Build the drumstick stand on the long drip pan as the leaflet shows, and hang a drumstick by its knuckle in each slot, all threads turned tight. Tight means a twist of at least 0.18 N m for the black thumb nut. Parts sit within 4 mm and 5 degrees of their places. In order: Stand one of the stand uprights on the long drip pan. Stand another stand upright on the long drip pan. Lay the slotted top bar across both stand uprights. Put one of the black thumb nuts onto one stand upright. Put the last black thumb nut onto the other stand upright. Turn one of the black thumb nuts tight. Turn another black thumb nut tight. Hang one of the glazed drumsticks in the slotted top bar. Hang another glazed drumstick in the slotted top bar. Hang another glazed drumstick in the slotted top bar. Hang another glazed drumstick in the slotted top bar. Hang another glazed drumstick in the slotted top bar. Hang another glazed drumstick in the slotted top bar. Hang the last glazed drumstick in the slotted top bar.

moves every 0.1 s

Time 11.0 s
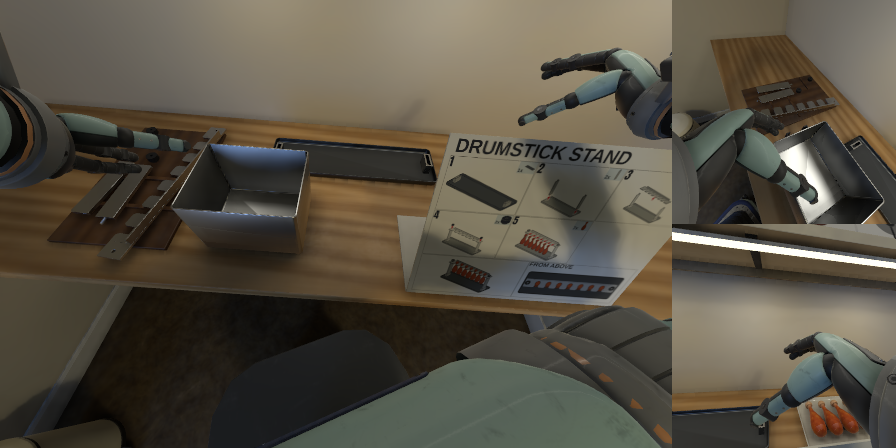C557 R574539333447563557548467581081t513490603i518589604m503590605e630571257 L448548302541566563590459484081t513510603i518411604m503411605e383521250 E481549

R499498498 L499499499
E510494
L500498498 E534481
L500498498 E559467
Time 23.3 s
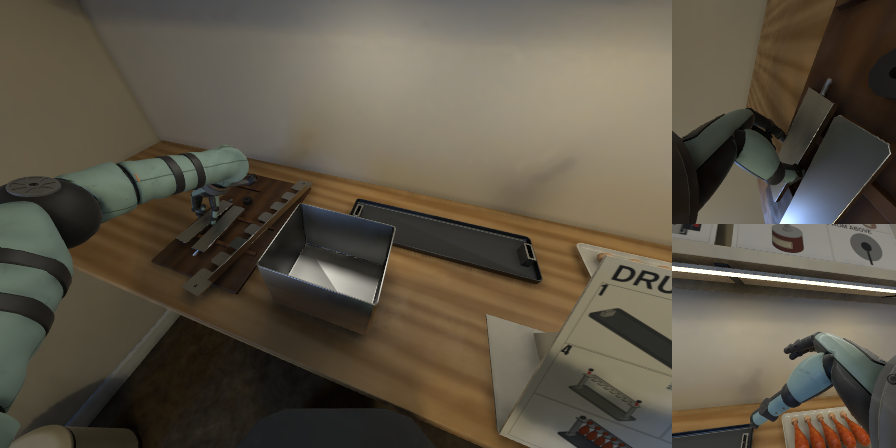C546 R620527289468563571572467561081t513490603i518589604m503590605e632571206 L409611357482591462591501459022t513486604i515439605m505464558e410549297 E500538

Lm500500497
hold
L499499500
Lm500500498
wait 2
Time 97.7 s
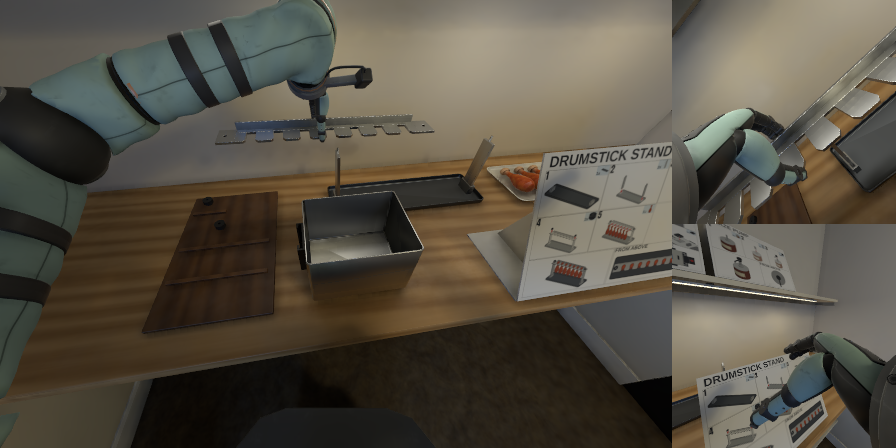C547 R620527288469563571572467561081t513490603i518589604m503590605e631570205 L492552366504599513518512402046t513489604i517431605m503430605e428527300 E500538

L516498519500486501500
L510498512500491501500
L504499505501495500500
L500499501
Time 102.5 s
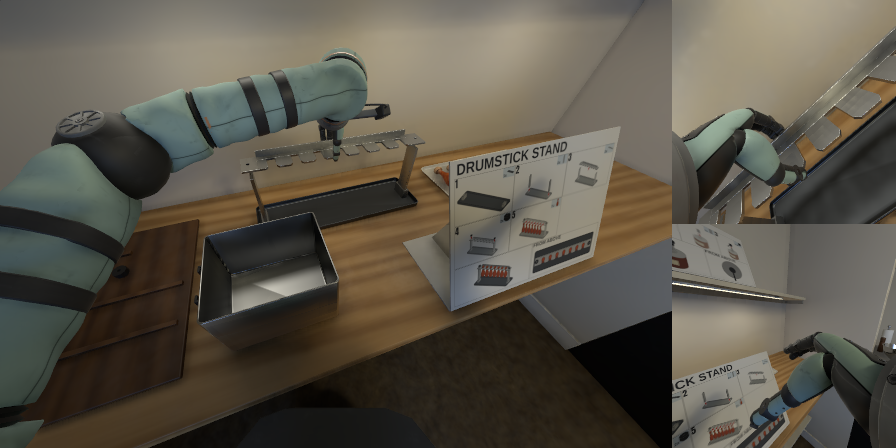C547 R620527288468563571572467561081t513490603i518589604m503590605e631570205 L496567371501599513533512406046t512489604i518431605m504430605e440533302 E500538

L497499503
hold
L498498500
L499499498
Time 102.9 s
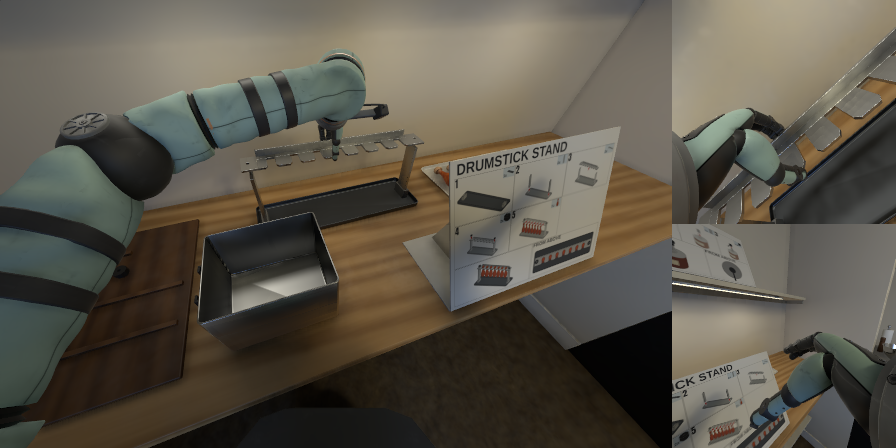C547 R620527288468563571572467561081t513490603i518589604m503590605e631570205 L496567372501599513533512406046t512489604i518431605m504430605e440533302 E500538

L500499496
hold
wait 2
L498498498
hold
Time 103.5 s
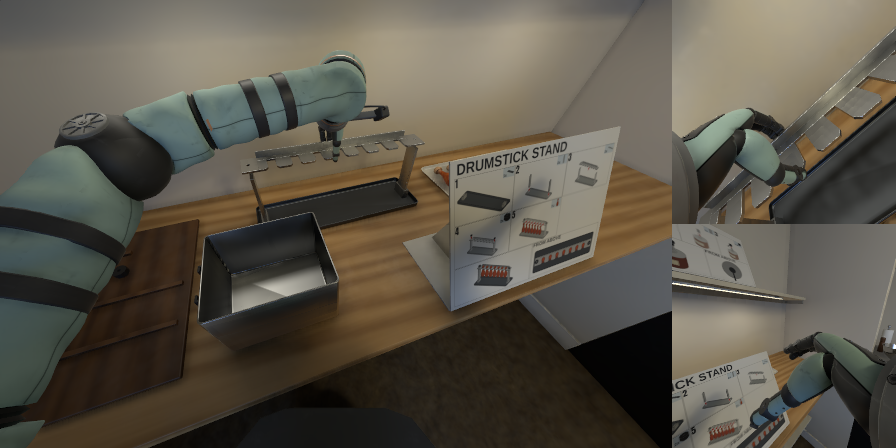C547 R620527288468563571572467561081t513490603i518589604m503590605e631570205 L496568372501599513533512406046t512489604i518431605m504430605e440533302 E500538

L499498497
L500498495
L500498494
L500498494
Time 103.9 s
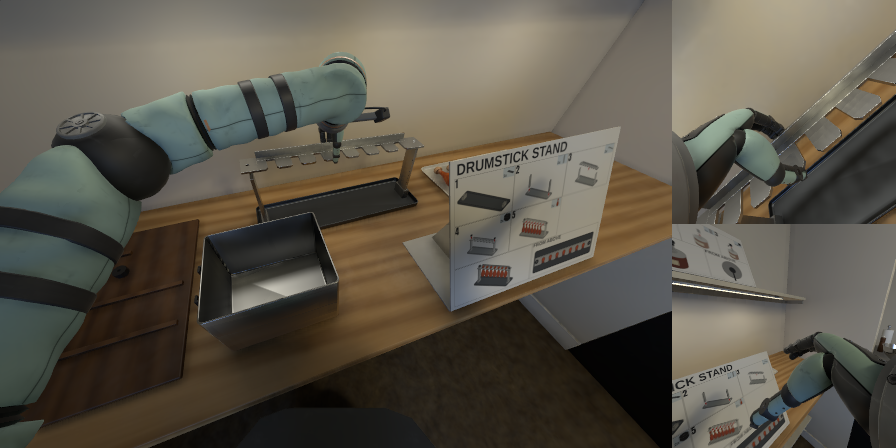C547 R620527288468563571572467561081t513490603i518589604m503590605e631570205 L496568370501599513533512406046t512489604i518431605m504430605e439533302 E500538

L499498497
L498499501
hold
L498498500
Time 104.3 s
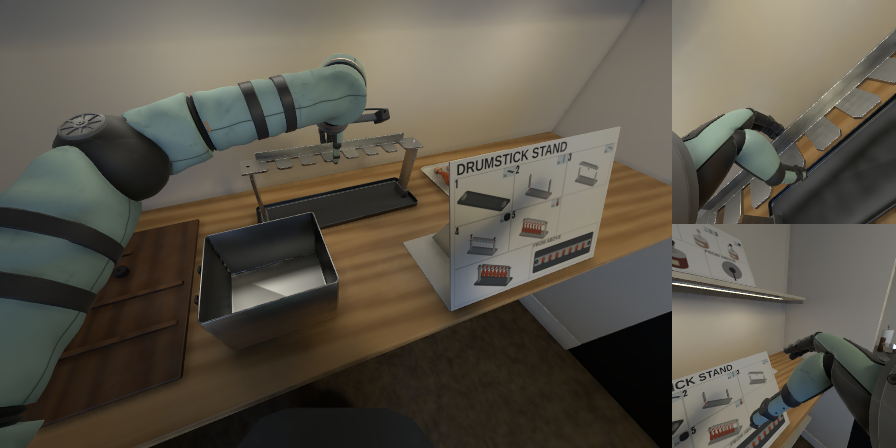C547 R620527288468563571572467561081t513490603i518589604m503590605e631570205 L496568371501599513533512406046t513489604i518431605m504430605e439534302 E500538

hold
L499498499
hold
hold
L498499500
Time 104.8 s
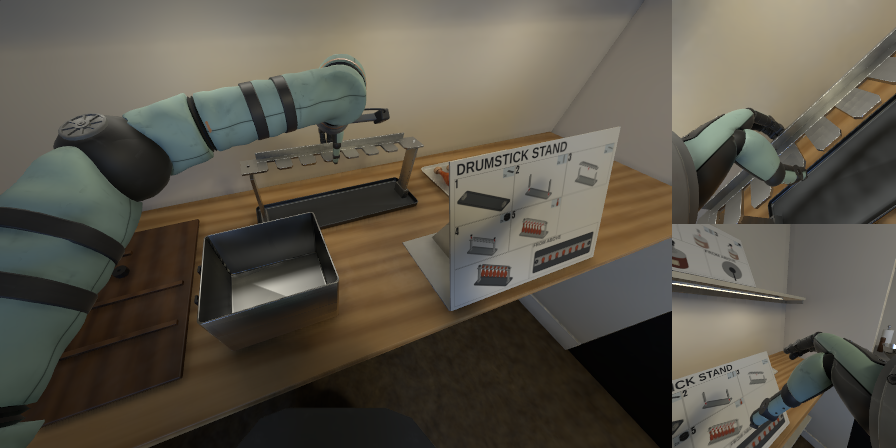C547 R620527288468563571572467561081t513490603i518589604m503590605e631570205 L496569371501599513533512406046t513489604i518431605m504430605e439534303 E500538

L498500502
L498500501
L498501499500500499500
L499501498
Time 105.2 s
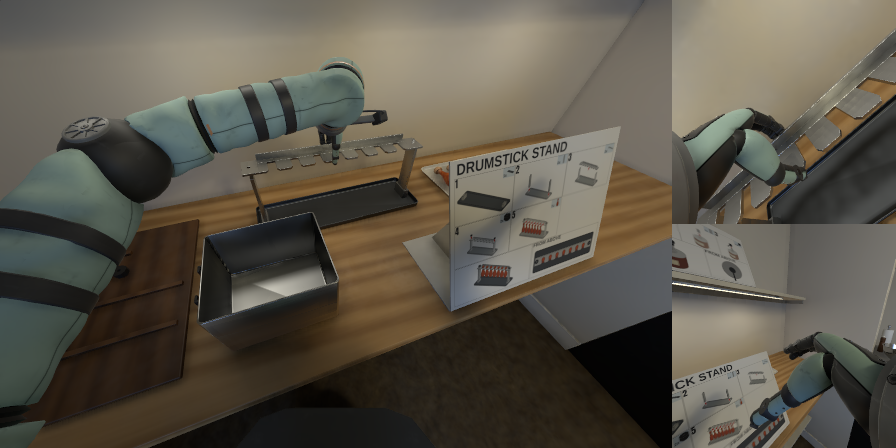C547 R620527288468563571572467561081t513490603i518589604m503590605e631570205 L496570372502599513533512406046t513489604i518431605m504430605e439535303 E500538

hold
L499500498
L499501499t505465489
hold
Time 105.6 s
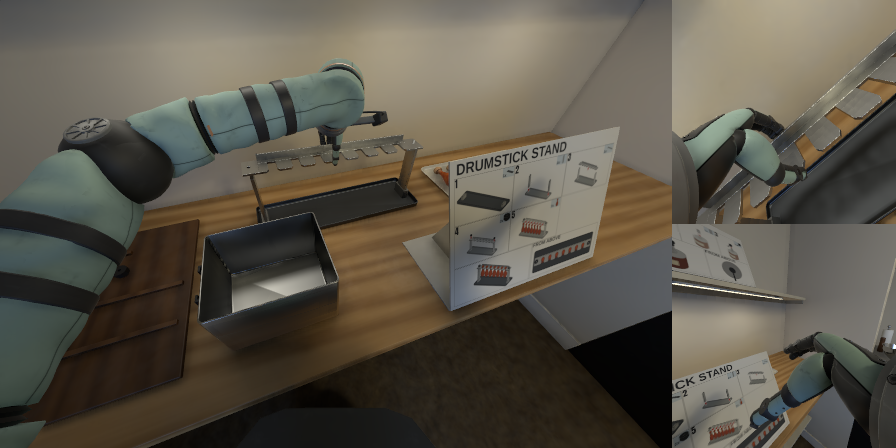C547 R620527289468563571572467561081t513490603i518589604m503590605e631570206 L496570372502599513532512406046t513489604i518431605m504430605e439535303 E500538

hold
hold
L498499500
L498499501
hold
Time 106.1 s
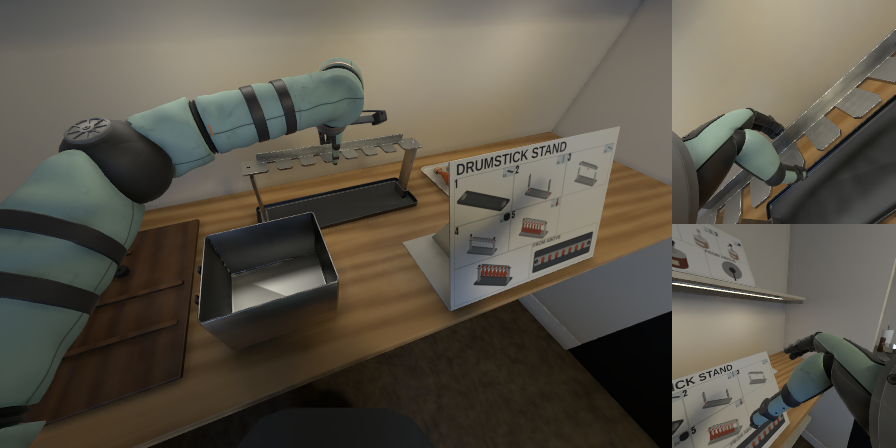C547 R620527289468563571572467561081t513490603i518589604m503590605e631570206 L496570372502599513532511406046t513489604i518431605m504430605e440535303 E500538

L499501499
L499502498
L499502498
hold
L499502499
L499503499
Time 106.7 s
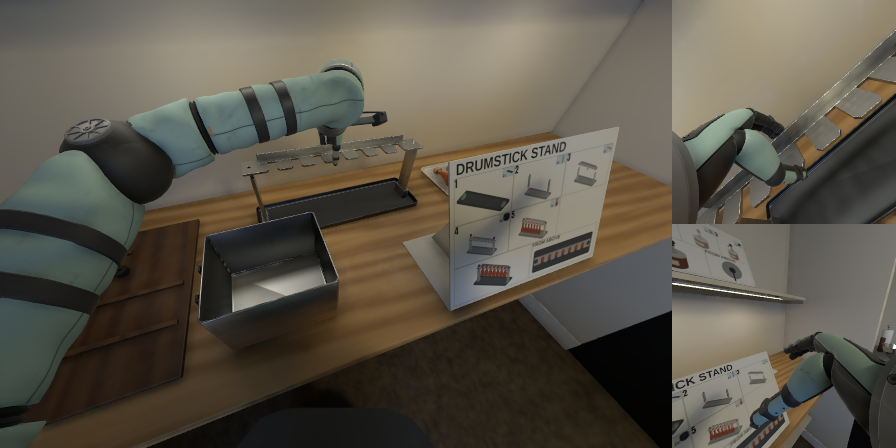C547 R620527289468563571572467561081t513490603i518589604m503590605e631570206 L496570372502599513532512406046t513489604i518431605m504430605e439535303 E500538

L498503500
hold
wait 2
L499502501
L498501502
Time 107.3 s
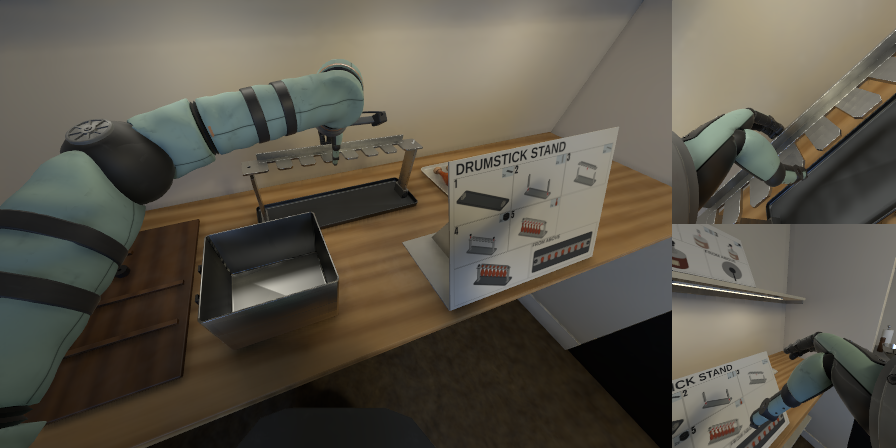C547 R620527289468563571572467561081t513490603i518589604m503590605e631570206 L496570372502599513532511406046t513489604i518431605m504430605e440535303 E500538

L498502501
L499504500
L499504499
L499504498
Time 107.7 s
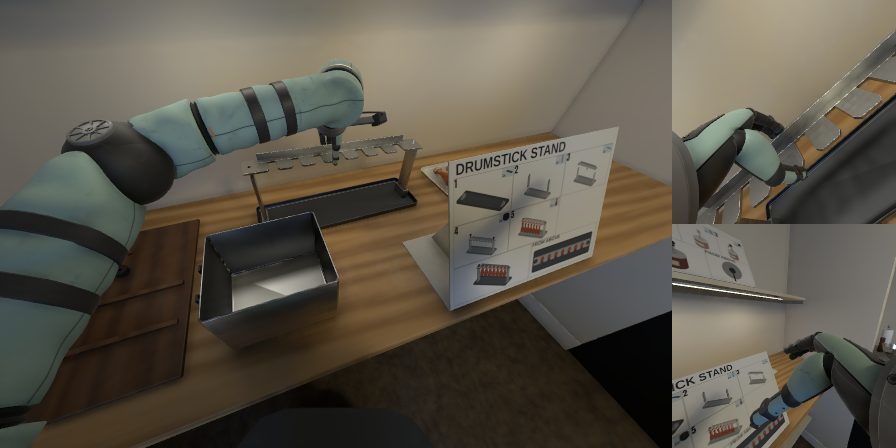C547 R620527289468563571572467561081t513490603i518589604m503590605e631570206 L496570372502599513532512406046t513489604i518431605m504430605e440535304 E500538

L499504498
hold
L499505499
L499505500
hold
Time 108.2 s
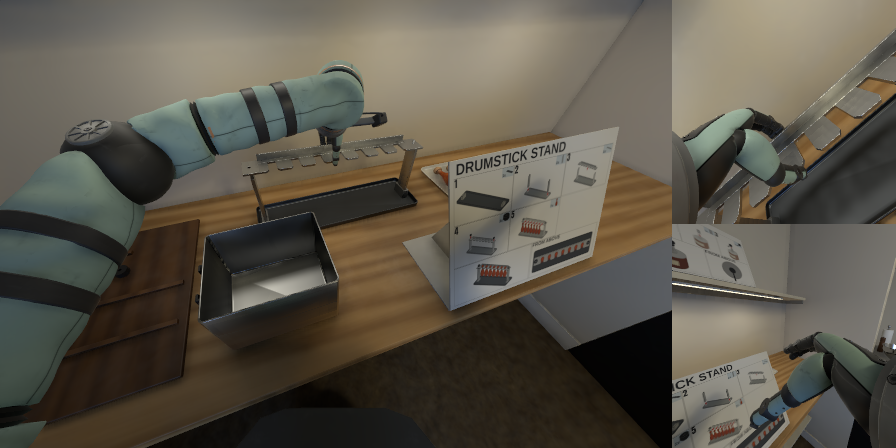C547 R620527289468563571572467561081t513490603i518589604m503590605e631570206 L496570372502599513532512406046t513489604i518430605m504430605e439535304 E500538

L498506500
hold
hold
hold
L499504502
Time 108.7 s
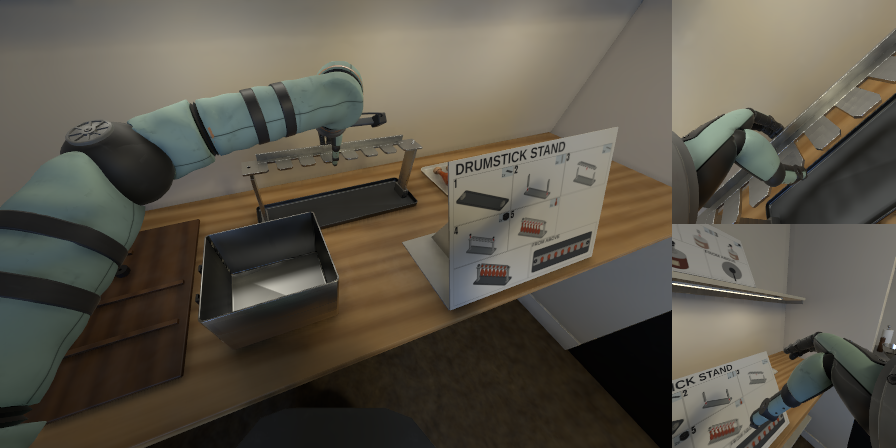C546 R620527289468563571572467561081t513490603i518589604m503590605e631570206 L496570372502599513532512406046t513489604i518430605m504430605e439536304 E500538

L498503503
L498505502
L498506501
L499506499
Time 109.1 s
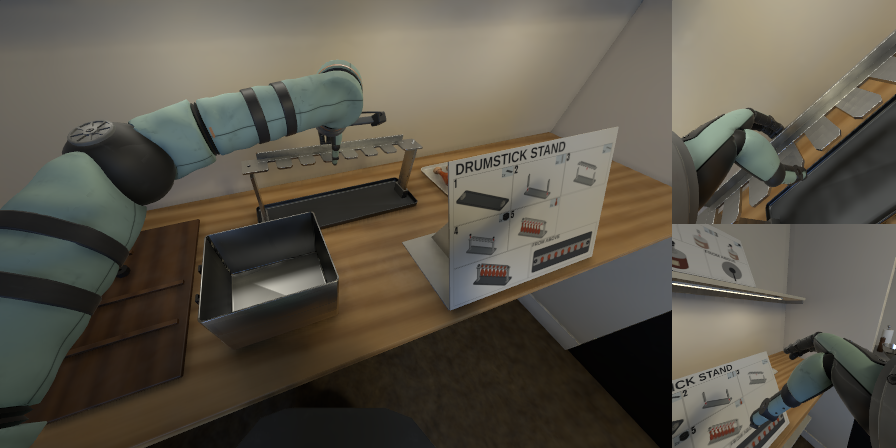C546 R620527289468563571572467561081t513490603i518589604m503590605e631570206 L496570373502599513532512406046t513489604i518431605m504430605e440536304 E500538

hold
L499506499
L499506499m499511499
L499507499
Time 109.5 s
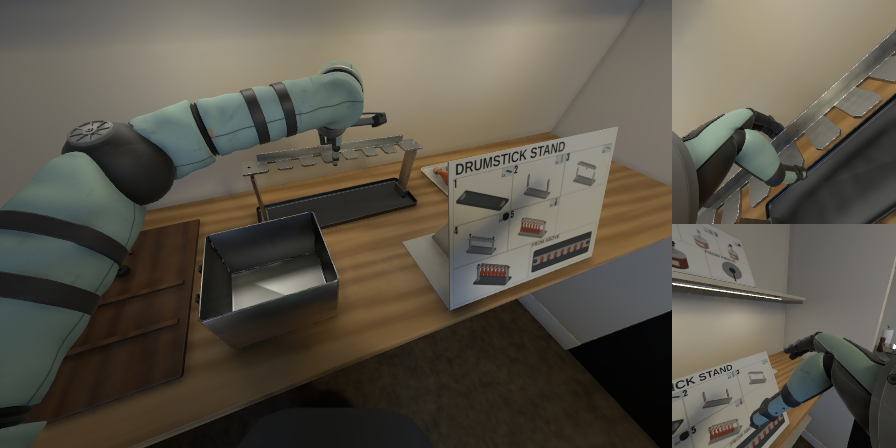C546 R620527289468563571572467561081t513490603i518589604m503590605e631570206 L496571372502599513532512406046t513489604i518430605m504430605e439536304 E500538

hold
L499507500500500500500
L499508501
L498508501
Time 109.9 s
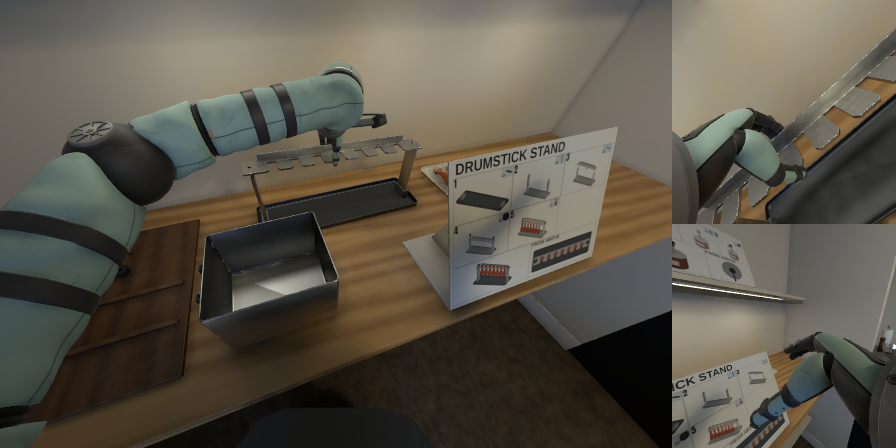C546 R620527289468563571572467561081t513490603i518589604m503590605e631570207 L496571373502599514532512406046t513488604i518430605m503430605e439536304 E500538

Lt503466490m501512497
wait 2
L499506501
L499505501
L499504501
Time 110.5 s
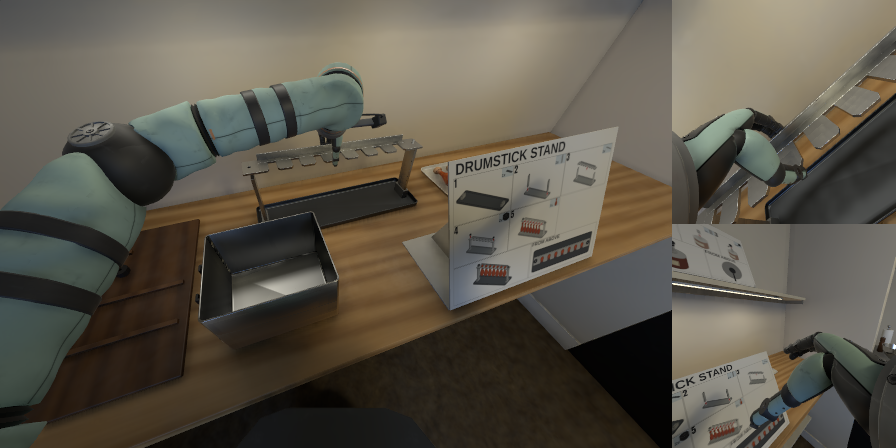C547 R620527289468563571572467561081t513490603i518589604m503590605e631570206 L496572373502599513532512406037t514483604i517433605m504433604e439536304 E500538

L498503501
L499498499500501500500t501473491i500526494m500512498
L499497497t500477493i500527494m500512498
hold
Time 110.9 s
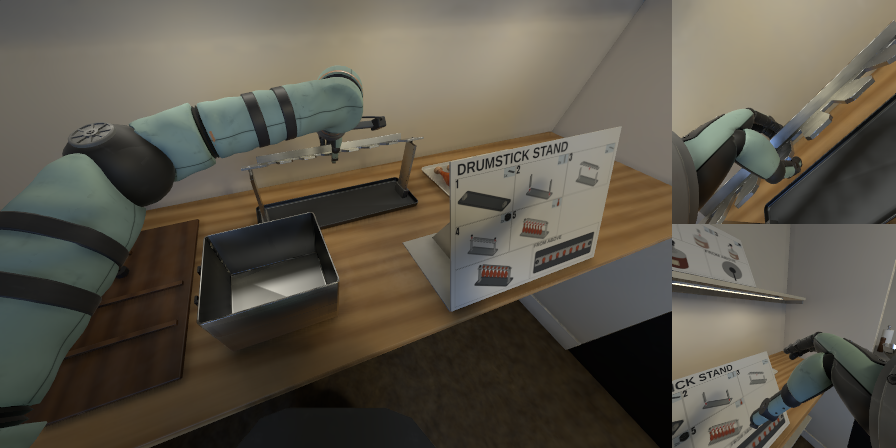C547 R620527288468563571572467561081t513490603i518589604m503590605e632570205 L496572372502599514532513406030t515477602i517434604m504436605e439536303 E500538

hold
Li500525495
hold
L499499498t500482495i500519497m500508498
Lt500494499i500507500m500503500
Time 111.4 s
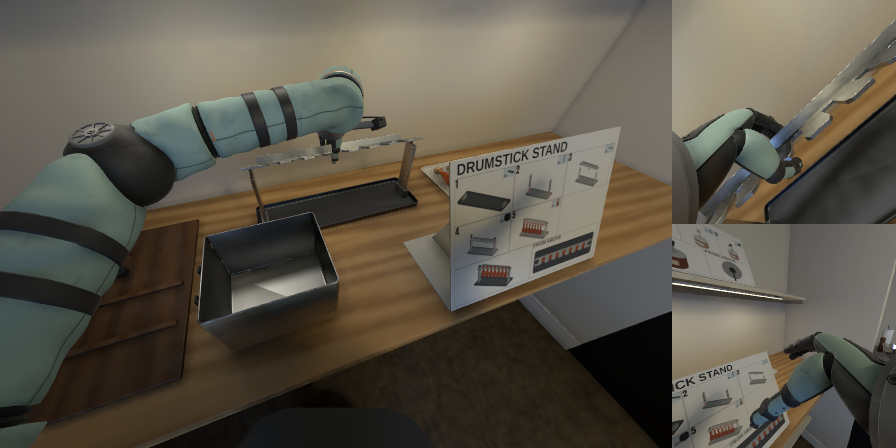C547 R620527288468563571572467561081t513490603i518589604m503590605e631570205 L496572372501599514532513406031t515478602i518433605m504436605e439536303 E500538

Lt500501500i499500500m500499500
Lt500501500i500499500m500499500
Lt500501500m500498500
hold
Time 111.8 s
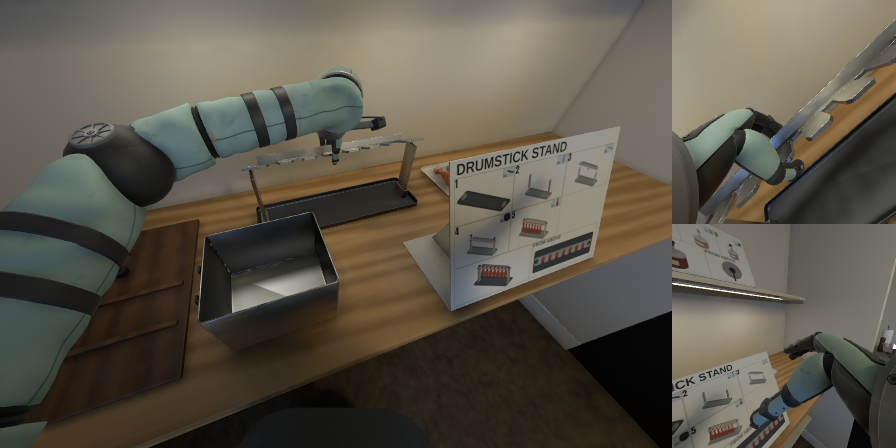C547 R620527288468563571572467561081t513490603i518589604m503590605e631570205 L496572372502599513532512406037t515481602i518430605m504434605e439536303 E500538

Lt500501500i500499500m500497500
Lt500502500i500498500
hold
Lt499501500m500500499
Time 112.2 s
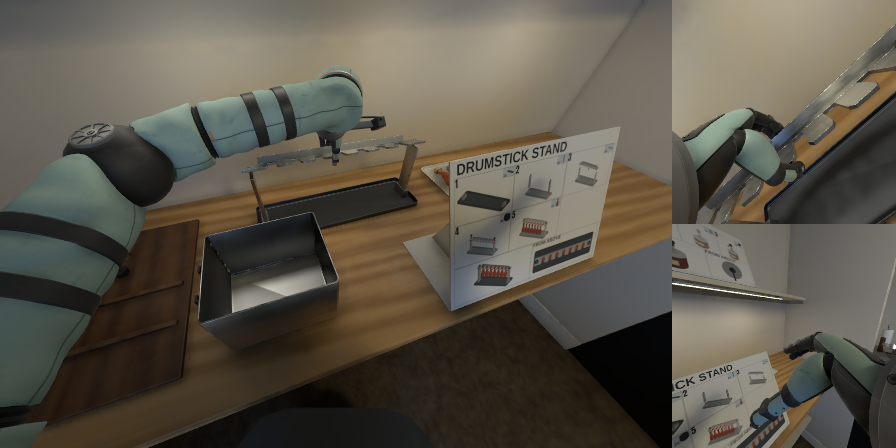C547 R620527288468563571572467561081t513490603i518589604m503590605e631570205 L496572372502599513532512406041t515483603i518428605m504431605e439536303 E500538

Lt499503500i500498500m500500499
Lt498508501i500497500m500498500
Lt498510501
Lt498510501i500500501m500498500
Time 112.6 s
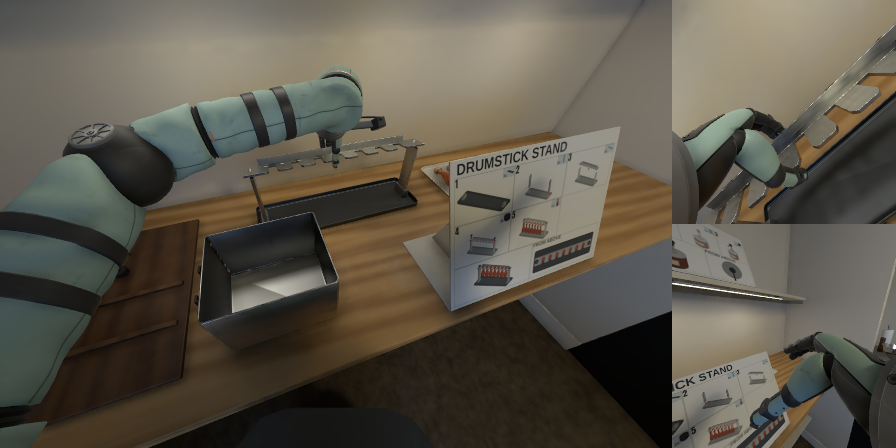C547 R620527288468563571572467561081t513490603i518589604m503590605e631570205 L496572372502599513532512406053t513492604i518426605m504428605e439536303 E500538

Lt498508501i500501500m500498500
Lt499505501i500501500m500497500
Lt500501500i500499500m500497500
Lt501500500i500497500m500496500
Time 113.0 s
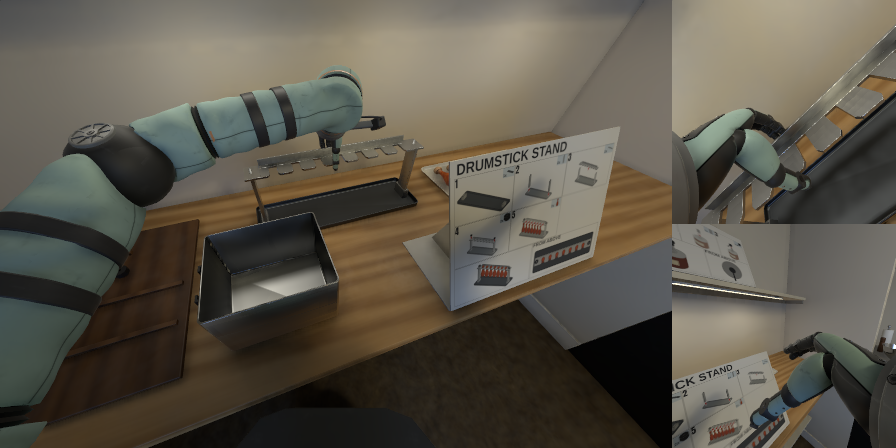C547 R620527288468563571572467561081t513490603i518589604m503590605e631570205 L496572372502599513532512406059t512498604i518426605m504426605e439536303 E500538

Lt501501500i500496500m500496500
hold
L499498499
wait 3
Li500499500
Lt500503500i501496500m500498500
Lt500507500i501493500m501494500
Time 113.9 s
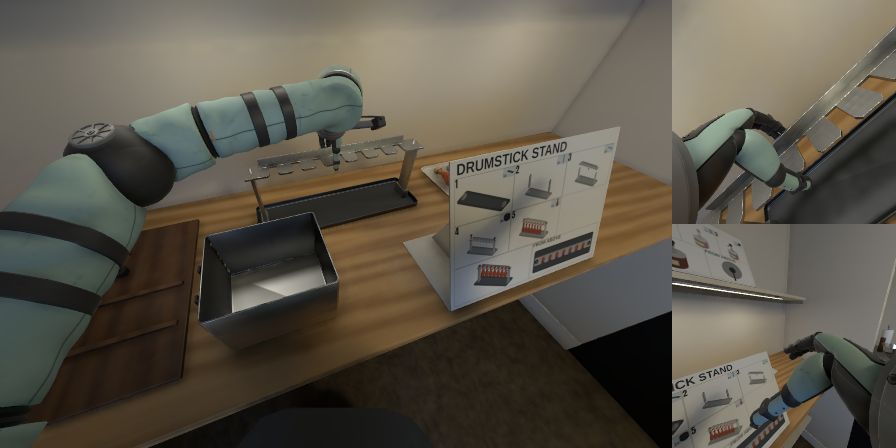C547 R620527288468563571572467561081t513490603i518589604m503590605e631570205 L496572372502599513532512406065t513500604i518422605m504422605e439536303 E500538

Lt500510499i502492500m501491500
Lt500508499i502492499m502490500
hold
hold
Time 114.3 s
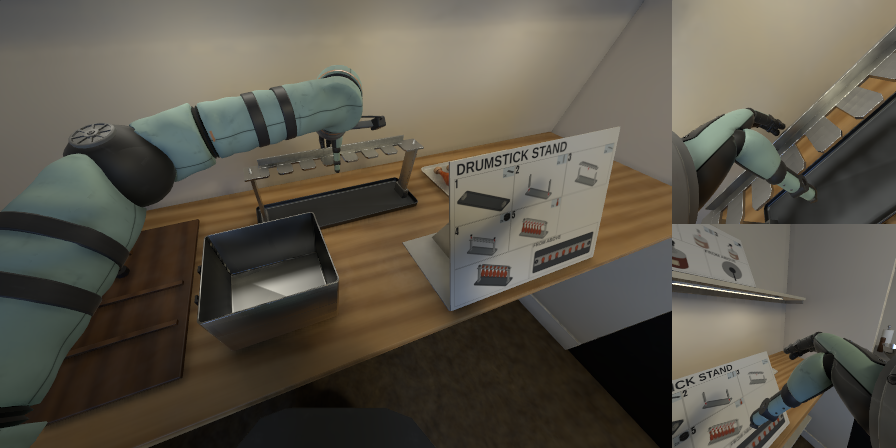C547 R620527288468563571572467561081t513490603i518589604m503590605e631570205 L496572372502599513532512406081t512510603i520412605m505411605e439536303 E500538

Lm500499500
hold
hold
Ri501500500
Rm501500500
Ri502500500m502500500
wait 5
R499498506t500505501i500492501m500494500 L499493498
